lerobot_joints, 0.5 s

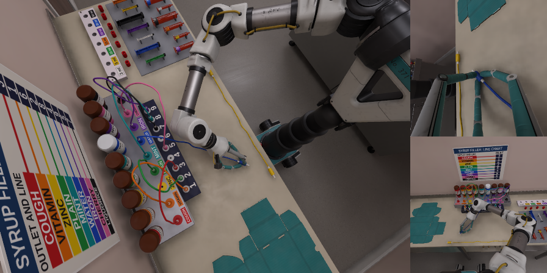R joints 63 41 -86 85 -61 76 -100, 400 -11 13, -48 55 -68, 45 -51 -73, 11, tips 0 -11 199, 11 4 199, -12 4 199. Torso joints 392. Base. Camera 624 -16 784, -18 -20 -96, -88 48 7
{"j1.pos": 63.0, "j2.pos": 40.9, "j3.pos": -86.3, "j4.pos": 84.5, "j5.pos": -61.3, "j6.pos": 75.5, "j7.pos": -99.5, "grip.pos": 6, "thumb_x.pos": 0.0, "thumb_y.pos": -11.5, "thumb_z.pos": 198.7, "index_x.pos": 11.3, "index_y.pos": 4.1, "index_z.pos": 198.9, "middle_x.pos": -11.7, "middle_y.pos": 3.8, "middle_z.pos": 198.7, "t1.pos": 392.3, "forward.pos": 0.0, "left.pos": 0.0, "turn_left.pos": 0.0}

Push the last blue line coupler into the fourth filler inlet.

{"j1.pos": 64.6, "j2.pos": 41.8, "j3.pos": -85.5, "j4.pos": 85.7, "j5.pos": -60.7, "j6.pos": 77.0, "j7.pos": -98.0, "grip.pos": 0, "thumb_x.pos": 0.0, "thumb_y.pos": 0.7, "thumb_z.pos": 194.1, "index_x.pos": -6.8, "index_y.pos": -3.8, "index_z.pos": 191.0, "middle_x.pos": 6.1, "middle_y.pos": -3.7, "middle_z.pos": 192.0, "t1.pos": 392.3, "forward.pos": -0.1, "left.pos": 0.0, "turn_left.pos": 0.0}
